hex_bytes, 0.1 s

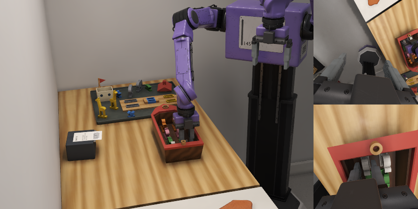R 80 860 1562, 0 100 0, -98 0 -18, 27. L 355 493 1410, 0 100 0, -87 0 49, 94. Base. Camera 1739, -2 41 91, 100 4 0

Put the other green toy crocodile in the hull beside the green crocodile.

78C88872A7FF8038A4B63800800800800800800000800800800
